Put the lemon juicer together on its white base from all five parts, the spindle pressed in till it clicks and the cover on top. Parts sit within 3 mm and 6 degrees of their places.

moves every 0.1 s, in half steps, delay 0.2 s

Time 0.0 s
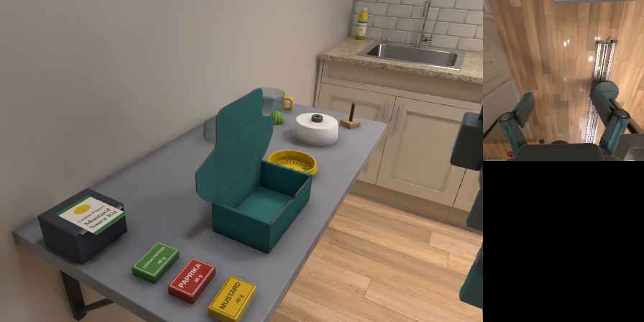C529 R554558312500600500551500586096e578508318

hold
B503500500
B511500500
B522500500
B533500500
B543500500
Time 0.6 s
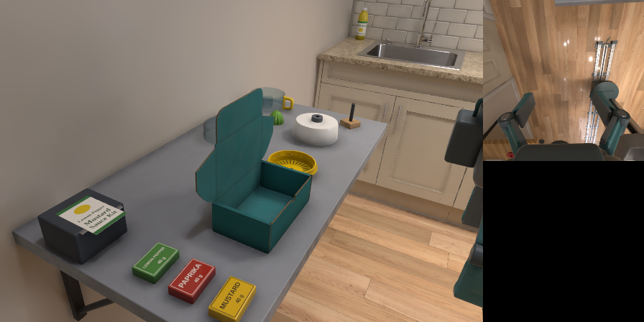C529 R552557313500600500551500586096e576508319

B552500500
B558500500
B563500500
B566500500
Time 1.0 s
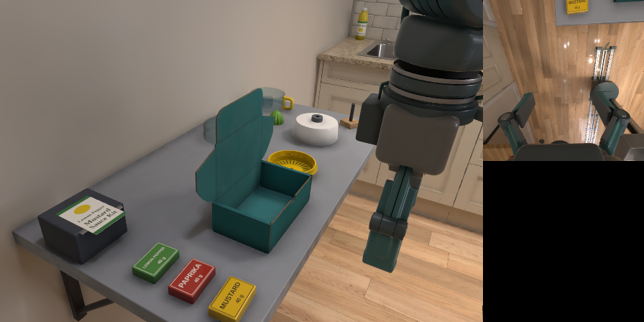C529 R535558324500600500551500586096e561508328

B567500500
B567500500
B564500500
B560500500
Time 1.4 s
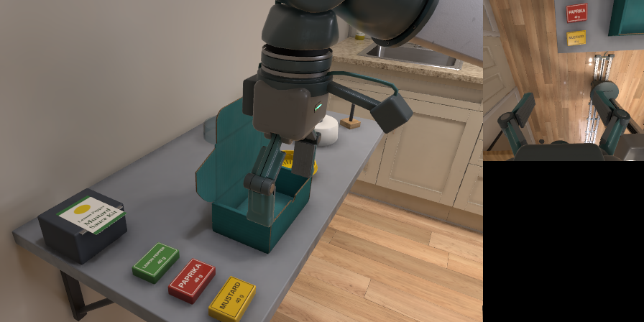C529 R507558340500600500551500586096e531508346

B553500499
B546500500
B537500500
B527500500
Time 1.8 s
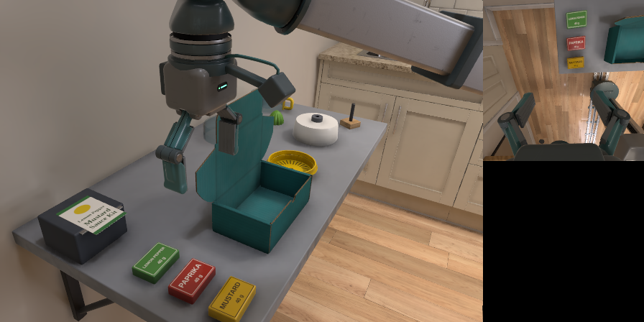C529 R489558352500600500551500586096e514508356

B515500500
hold
hold
hold
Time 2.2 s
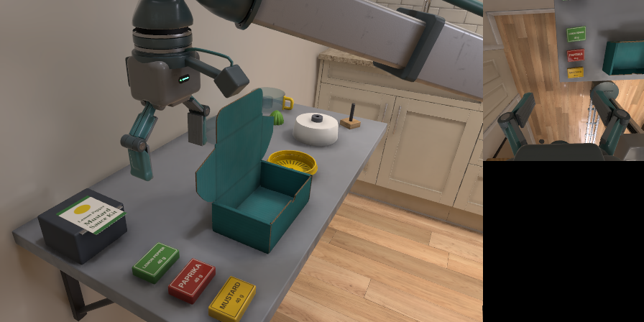C529 R480558357500600500551500586096e504508362

hold
hold
hold
R502478509500496500466
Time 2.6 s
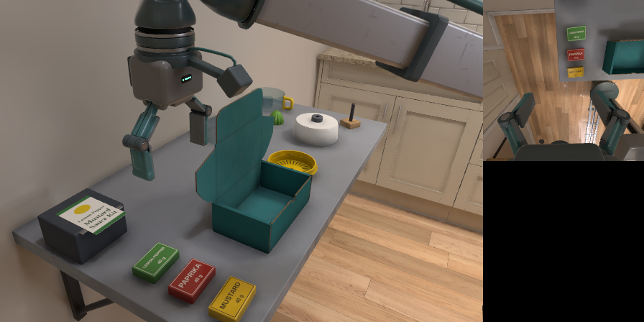C529 R481558356500600500551500586096e504508362

R505456524500492500500
R512440554500490500500
R520440585500488500500
R526454620500486500500
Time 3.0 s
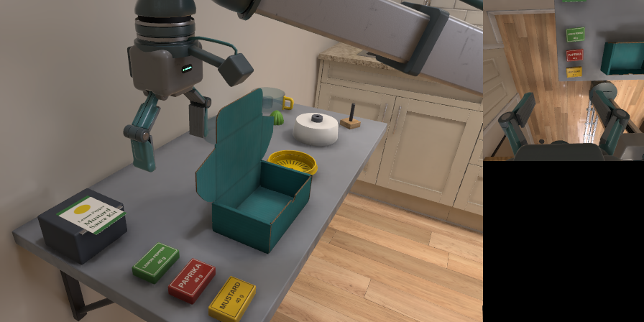C529 R481554358500600500549500587092e504506363

R533468642500484500500
R536484657500482500500
R537496661500482500500
R536506663500480500500
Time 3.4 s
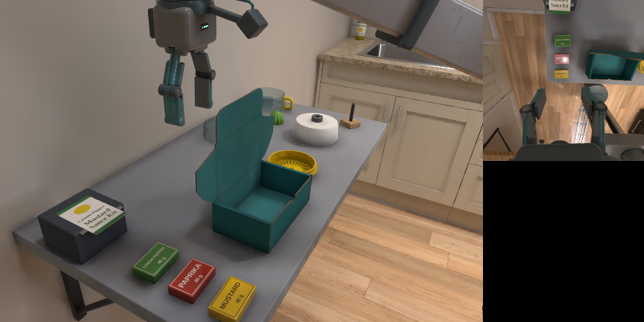C529 R485547377500600500542500591062e507499378

R536512663500480500500
R538516664502480500500
R538520664502478500500
R536524663502478499500
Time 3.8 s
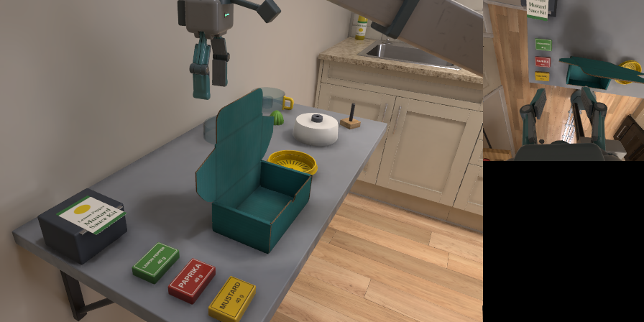C529 R491547403500600499532501595062e513499401

R536526663500478498500
R536528663500478500500
R537530661500476500500
R537532661502476500500
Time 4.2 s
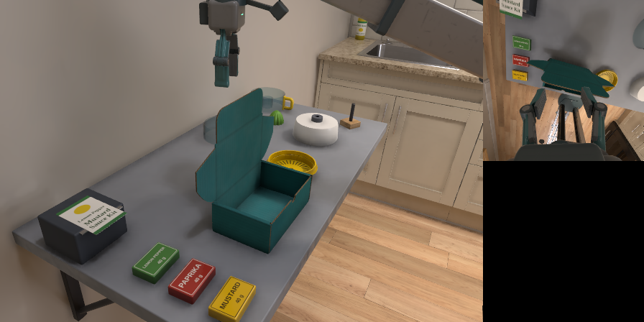C529 R496551429500600500520500598062e519502424

R537532661502474500500
R537534661502474500500
R537534661502474500500
R537536659502476500500
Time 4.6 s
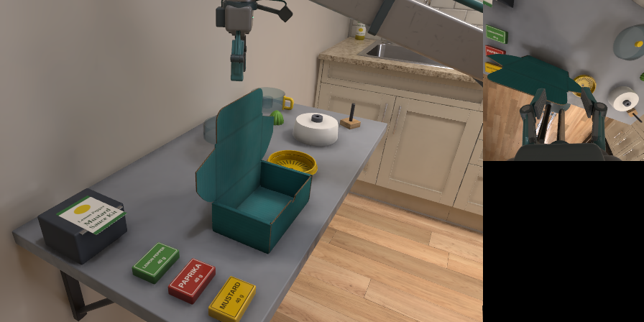C529 R502556455500600500507500600062e524507447

R537538659500476498500
R537538659500474498500
R537538661500474500500
R535538661502474500500
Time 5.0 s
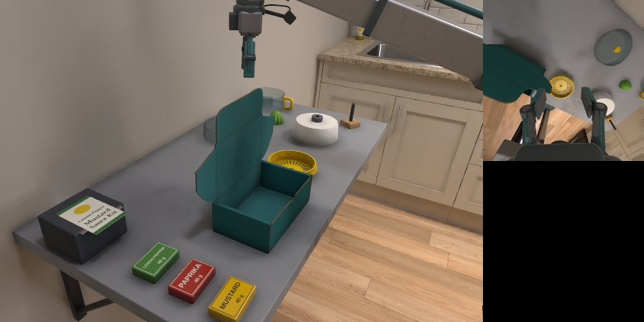C529 R507562481500600500493500600062e529512469

R535540659502476500500
R535542659502476500500
R535542659500476500500
R537544659500476500500
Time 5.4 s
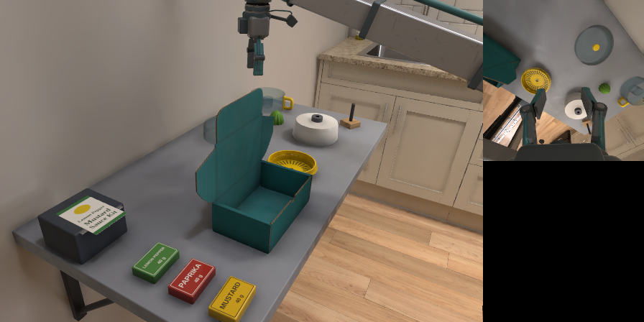C529 R514569510500600500477500597062e535519498

R537546659500476500500
R536546657502476500500
R536548657502478500500
R536552657502478500500
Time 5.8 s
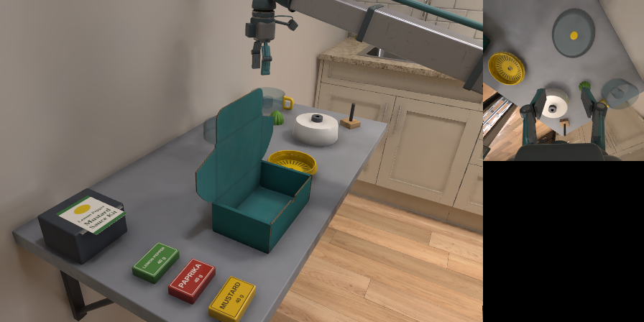C529 R518575532500600499465501594062e538523515

R536554657502480500500
R534558655502480500500
R535562653500480498500
R533566650500482498500
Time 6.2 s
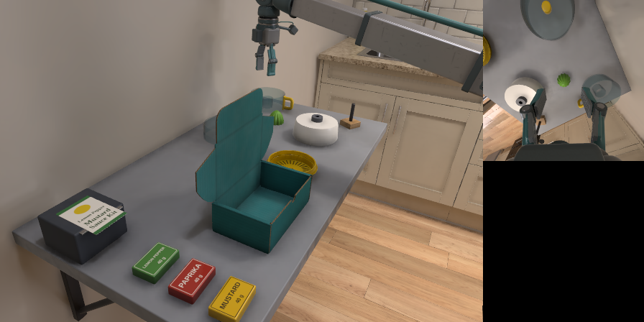C529 R525585560500600500453500588062e543532544

R534572646500482500500
R531578633502484500500
R526582613502486500500
R519578583502486500500
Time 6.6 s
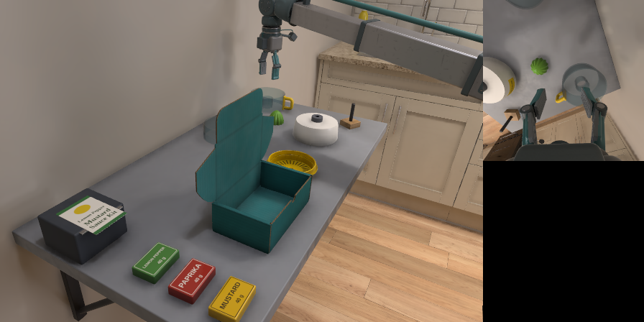C529 R529594581500600499445501584062e545539561

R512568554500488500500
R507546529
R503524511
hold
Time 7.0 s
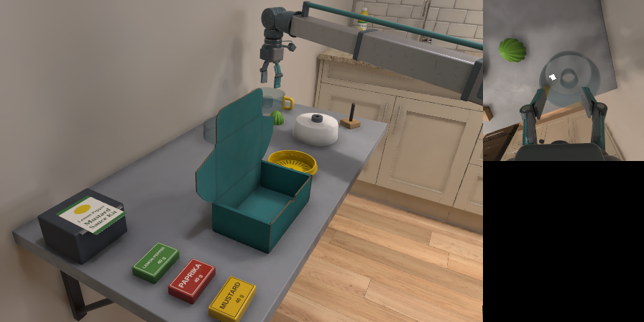C529 R532607595500600500439500579062e548550575

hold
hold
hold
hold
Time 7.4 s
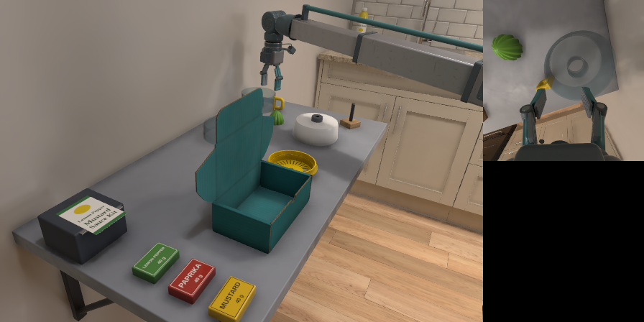C529 R532608595500600500438500579062e548553577

R480510505
R465526510500498500500
R462552511
R476574506
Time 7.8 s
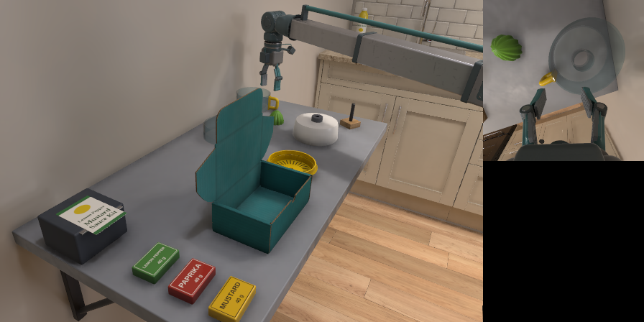C529 R531609596500600500439500579062e548553577

R491574504
R496570501
R494570507
R494556509504502501471
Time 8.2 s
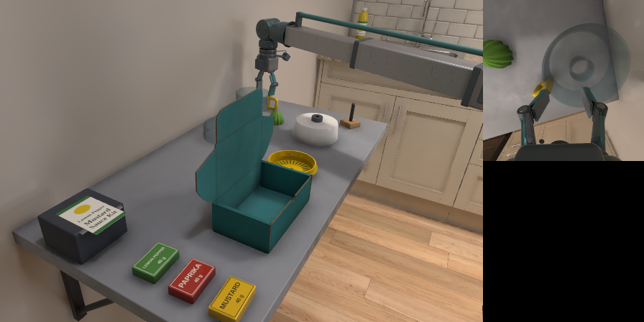C529 R528616596500600499438501578061e544560578

hold
R497516503
hold
hold
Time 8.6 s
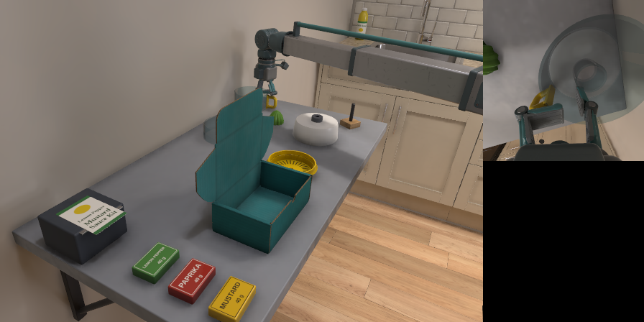C529 R527624597500600500438500579029e544567578

hold
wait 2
R500486502500500500506
R500464498500502500500
R507438487500518500500
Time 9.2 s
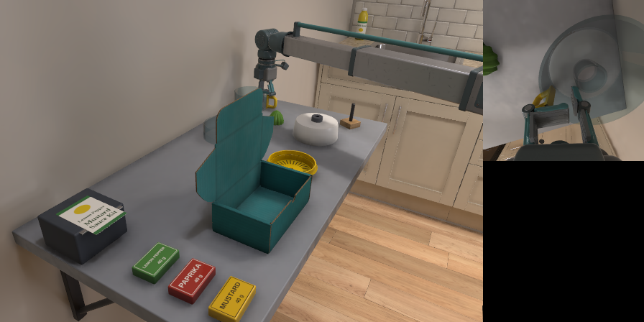C529 R527624596500600500438500579026e544567578

R517418471500538500500
R528412451500558500500
R539416433500572500500
R546428421500582500500
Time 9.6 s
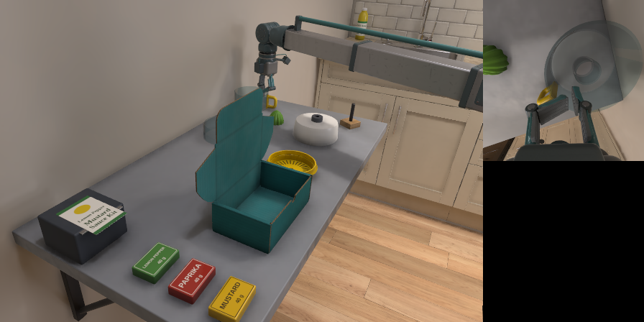C529 R528616595500600500445500583030e544560576

R551436409500592500500
R554448404500600500500
R555454400500606500500
R558462399498610500510
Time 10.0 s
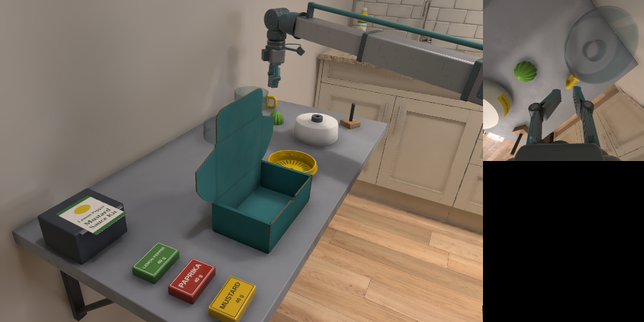C529 R535604584500600500484500599034e551549565

R558466399498614500500
R558470397498616500500
R558474395500616500500
R558480395500614500491
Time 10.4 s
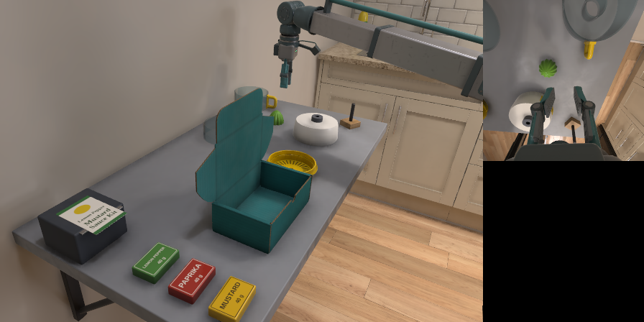C529 R544597568500600500542500591038e561543549

R560484395500612500500
R561492393500610500500
R558502395500604500500
R555520402500598500500
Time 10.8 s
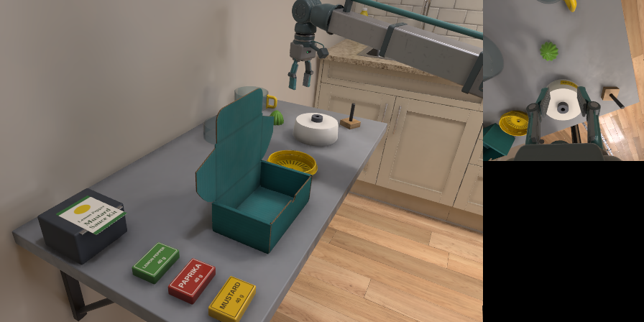C529 R554593551500600500588500548047e571540533

R547538415498590500500
R535550439498580500500
R522550462498566500500
R509536482500546500500
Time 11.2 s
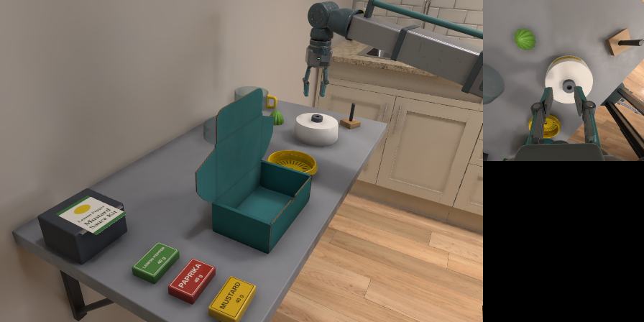C529 R563595535500600501600500494038e580542518

hold
R500508498
hold
hold
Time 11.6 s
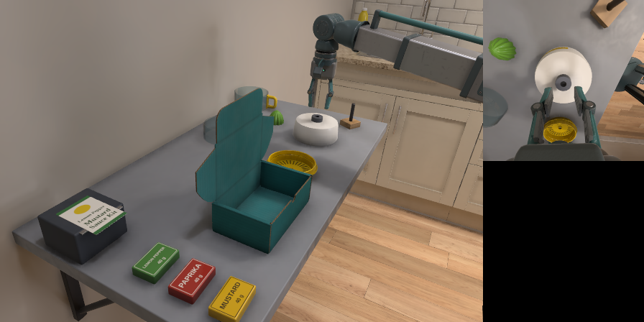C529 R565602530500600500594500465038e583548513

hold
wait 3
B504500500
B516500500
B530500500
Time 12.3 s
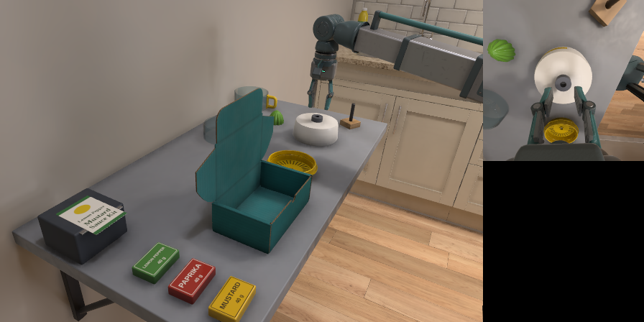C529 R565602530500600500593500464038e583548513

B537500500
B533500500
B518500500
hold
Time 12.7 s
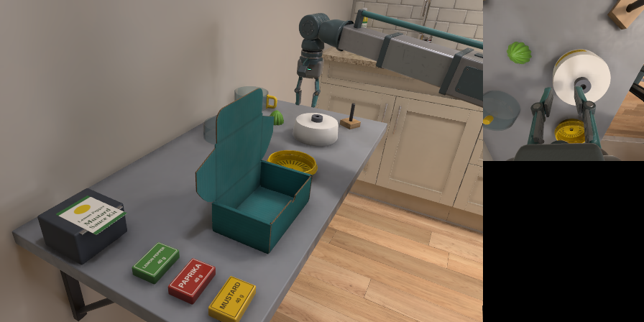C529 R554602537500600500593500464038e574548518

hold
hold
hold
hold
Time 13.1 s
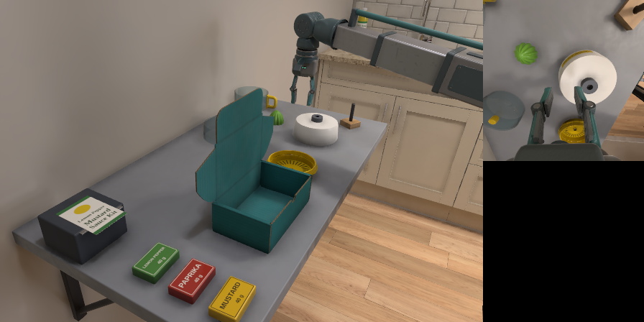C529 R553602538500600500593500464038e570548521

hold
R489500520500478500524
R476502541500456500500
R459502568500430500500
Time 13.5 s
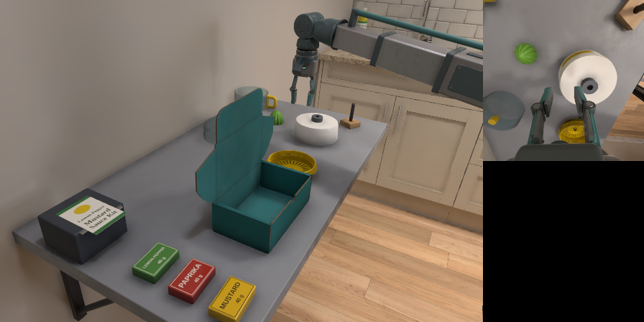C529 R553602538500600500593500464038e570548521

R446502586500414500500
R436502602500400500500
R432502611500392500500
R430502617500382500500
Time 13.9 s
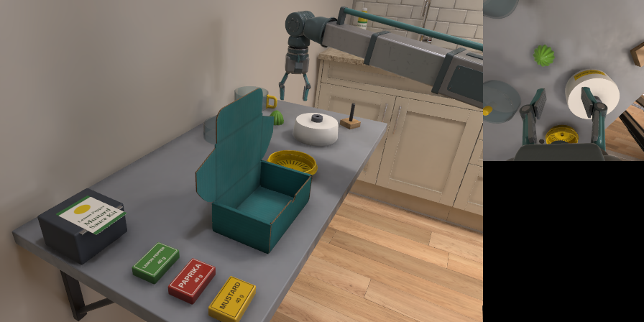C529 R546602548500600500600500501062e565548529

R428502616500376500500
R428504616500372500500
R428506618500372500500
R428508618500374500500
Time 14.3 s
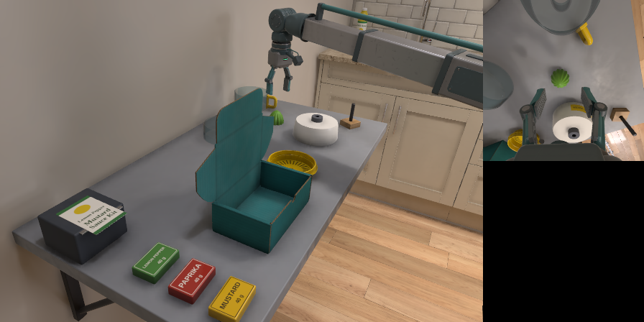C529 R535602567500600500579500561062e553548546

R428510618500378500500
R431512613502386500500
R436518604502394500500
R449524584502406500500
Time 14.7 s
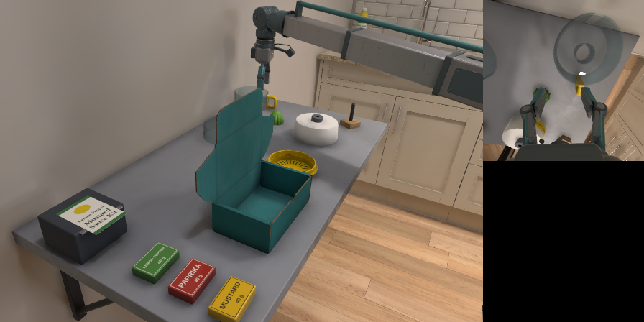C529 R523604585501600500522500598062e541549565

R462526563500420500500
R478520538500446500500
R489512518
hold
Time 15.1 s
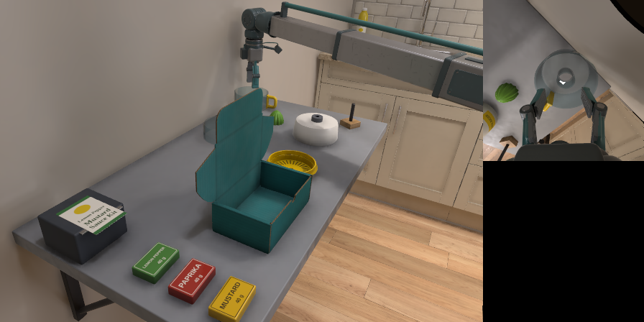C529 R515607599501600500472500596062e532552579

hold
hold
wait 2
R503518497
R504538493
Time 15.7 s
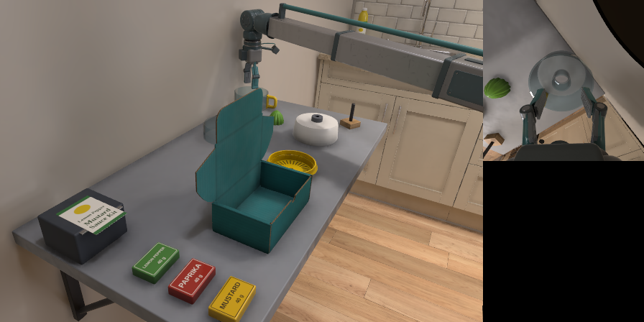C529 R514608600500600500464500593062e530553581

R504562493
R501572494
R500568498
R500556500
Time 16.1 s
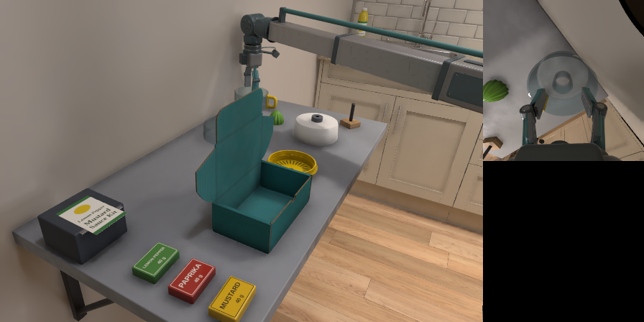C529 R514613599500600500464500593062e531557580

R500538500
R500524500
hold
hold
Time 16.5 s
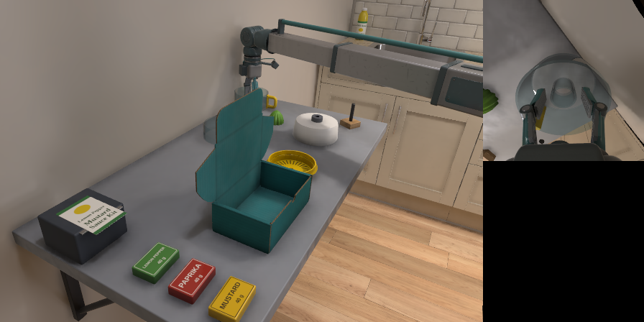C529 R514623599500600500464500593062e531566580

hold
R500500500500500502476
hold
hold
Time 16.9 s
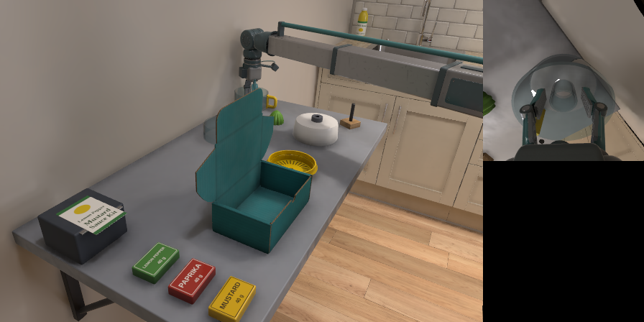C529 R514624599500600500464500593062e531567580

R500500500500500500500
hold
hold
hold
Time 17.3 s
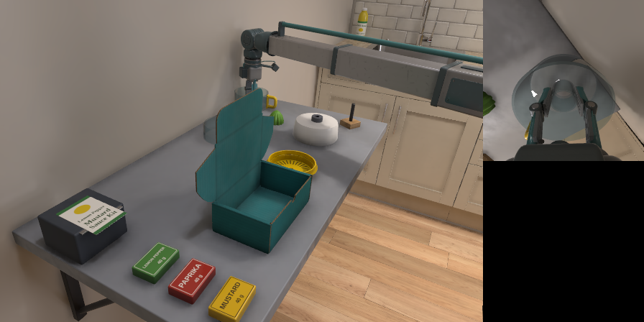C529 R514624599500600500464500593042e531567580

hold
R500480498
R503458497500502500500
R512432484500518500500
R524418469500538500500
R539418448500558500500
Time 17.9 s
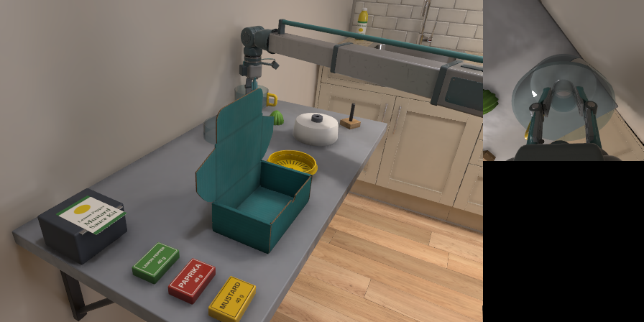C529 R514621599500600500465500594042e531565580

R552426428500572500500
R562440416500584500500
R568452407498592500500
R569464404498600500500
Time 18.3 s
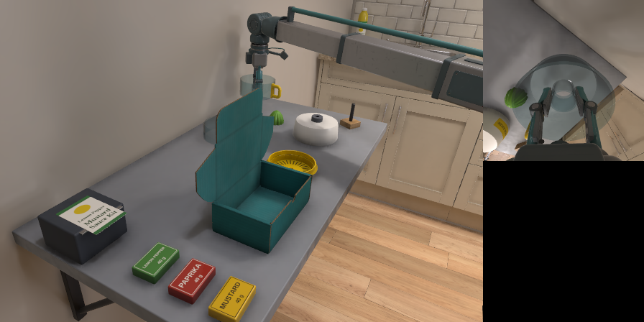C529 R521609590500600500496500600042e537554573

R571470402498606500500
R572476400500612500500
R574482401500616500500
R574486401500618500500
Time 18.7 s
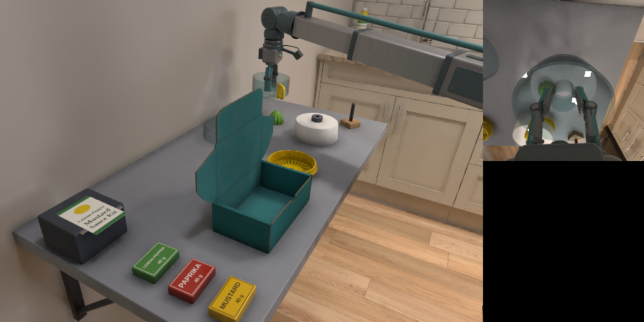C529 R532603575500600500549500587042e548548559

R574488399498618500500
R574490399498616500500
R574492399498614500500
R574494399500610500500
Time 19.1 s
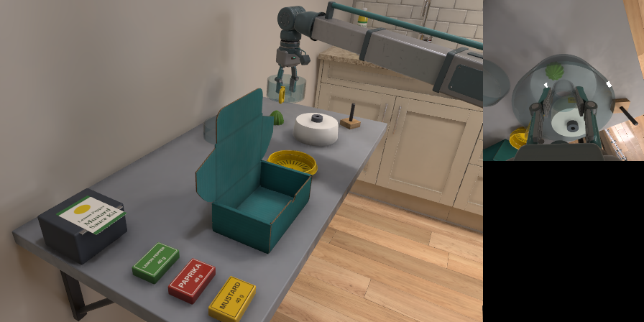C529 R544600559500600500592500540042e560546543

R574496401500604500500
R571500402500596500500
R565506409498590500500
R553514424498580500500
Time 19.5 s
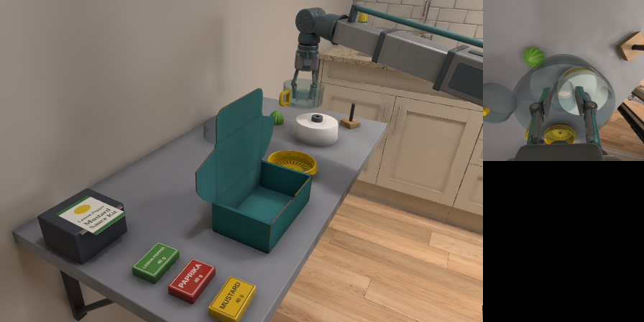C529 R556599543500600501598500481042e572546527

R540518446498568500500
R525514467500546500500
R512508484
hold
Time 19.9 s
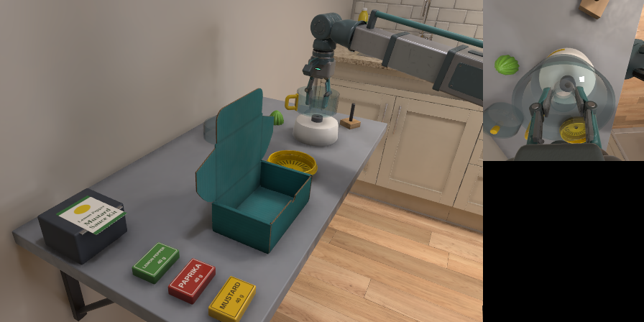C529 R564602532500600500581500442042e581548515

hold
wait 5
R500506500
R500512500
R500516500
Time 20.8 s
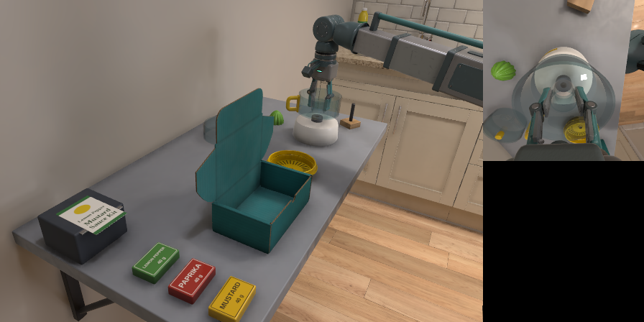C529 R565602530500600500577500436042e583549513

R500514500
R502514500
R502514500
R500518500
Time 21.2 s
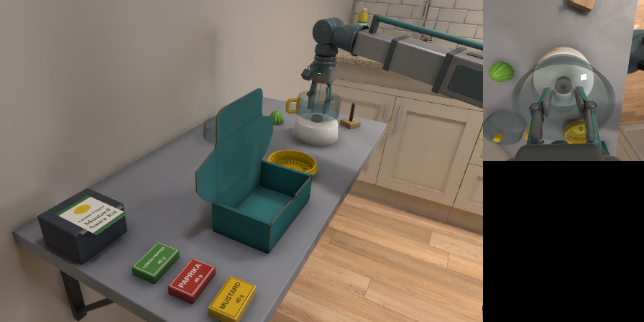C529 R565605530500600500577500436042e583550513

R500520500
R500518500
R500516500
hold
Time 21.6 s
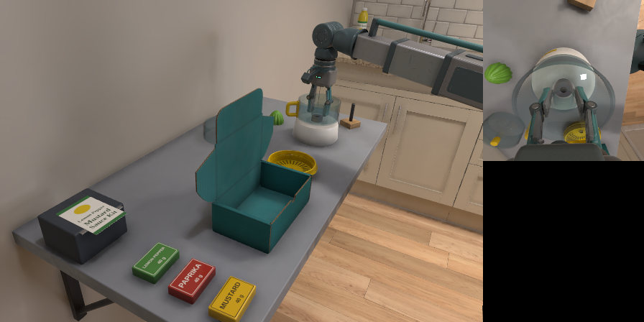C529 R565607530500600500577500436042e583553513

hold
hold
R500500500500500500516
hold
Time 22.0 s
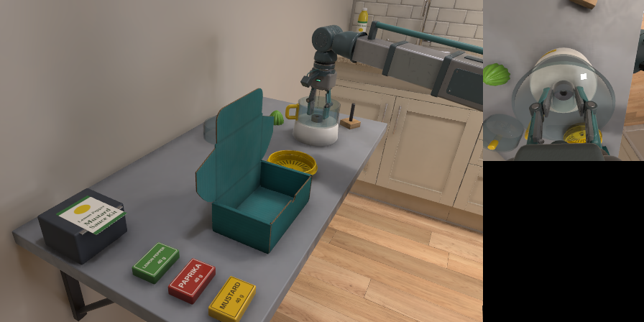C529 R565609530500600500577500436042e583555513

hold
hold
hold
hold
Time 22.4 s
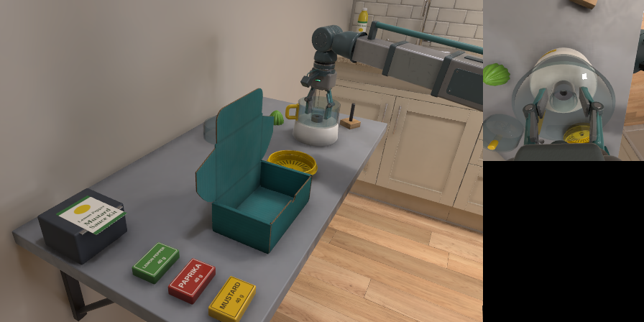C529 R565609530500600500577500436058e583555513

R500478500
R500452500
R502418500
R505396503500498500482
R518382512500486500500
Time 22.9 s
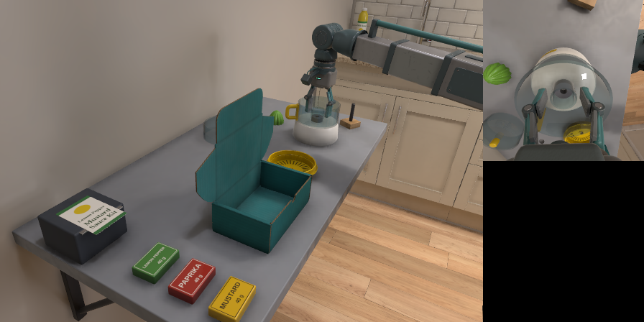C529 R565607530500600500577500436058e583552513

R535382525500472500500
R562410542500456500500
R587446558500444500500
R604490571500434500500
